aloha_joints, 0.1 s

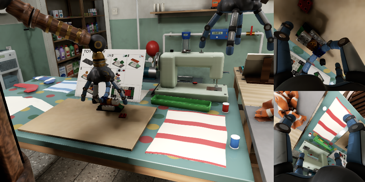R joints -40 47 84 97 -47 -99 -141, 648 -362 1102, 0 0 -100, 0 100 0, 195, tips 0 -110 179, 109 0 179, 0 109 179, -109 0 179. L joints 47 42 -109 71 45 -63 57, 588 206 817, 0 0 -100, -97 -23 0, 26, tips 0 23 162, 116 0 177, 0 -23 162, -116 0 177. Torso joints 677. Camera -168 -441 1225, 81 48 -35, 49 -87 -5
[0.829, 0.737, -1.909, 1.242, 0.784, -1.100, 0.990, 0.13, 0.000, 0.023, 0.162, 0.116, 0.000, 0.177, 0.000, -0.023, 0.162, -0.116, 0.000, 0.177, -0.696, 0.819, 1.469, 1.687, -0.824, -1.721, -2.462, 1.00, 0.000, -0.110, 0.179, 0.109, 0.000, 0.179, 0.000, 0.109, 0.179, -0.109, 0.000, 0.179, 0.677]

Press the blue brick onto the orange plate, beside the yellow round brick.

[0.823, 0.733, -1.906, 1.229, 0.783, -1.092, 0.987, 0.06, 0.000, 0.014, 0.156, 0.116, 0.000, 0.177, 0.000, -0.010, 0.154, -0.116, 0.000, 0.177, -0.696, 0.819, 1.469, 1.686, -0.824, -1.722, -2.462, 1.00, 0.000, -0.110, 0.179, 0.109, 0.000, 0.179, 0.000, 0.109, 0.179, -0.109, 0.000, 0.179, 0.677]
